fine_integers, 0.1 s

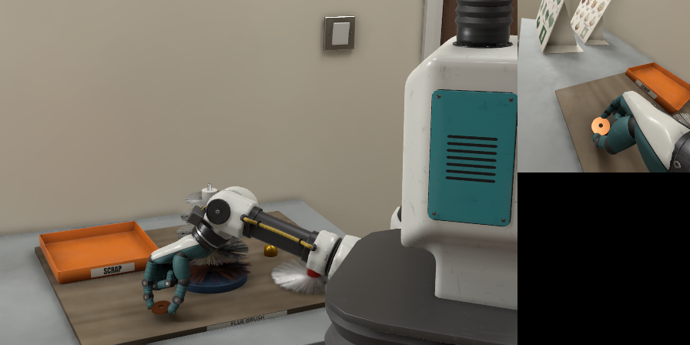R 547 -201 801, 4 39 -92, 99 -11 0, 18, tips 15 24 124, 15 69 126, 6 45 63, -10 43 56, -22 42 51. Base. Camera -97 1001 1468, 34 -89 -29, -93 -36 0
54701,-20068,80118,-21114,-18968,-4279,1816,1503,2364,12439,1493,6906,12566,647,4455,6289,-1043,4322,5570,-2202,4205,5093,0,0,0

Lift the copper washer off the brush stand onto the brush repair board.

55116,-19779,78859,-21191,-18551,-4672,294,1528,3319,12252,1615,5926,12369,650,4460,6283,-1065,4355,5547,-2162,4200,5091,0,-1,-4
